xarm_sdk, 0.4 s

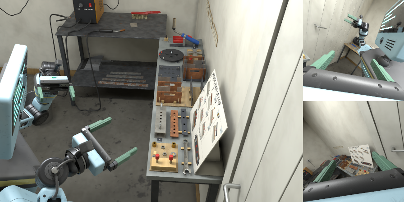R 412 -340 1260, 99 8 -7, 5 -96 -28, 110. L 399 87 1150, -28 -96 -7, -94 25 24, 110. Base. Camera 118 -829 1827, 51 61 -61, 77 -63 1
right.set_servo_cartesian([412.3, -340.5, 1260.4, -103.7, -73.0, -72.4])
right.set_gripper_position(850)
left.set_servo_cartesian([398.9, 86.5, 1150.1, 106.1, -75.7, -31.8])
left.set_gripper_position(850)
base.move(0.0, 0.0, 0.0)

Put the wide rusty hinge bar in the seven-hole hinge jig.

right.set_servo_cartesian([412.8, -341.6, 1259.9, -103.7, -72.9, -72.4])
left.set_servo_cartesian([399.1, 85.5, 1150.1, 106.2, -75.7, -31.8])
base.move(110.1, -23.9, -12.1)
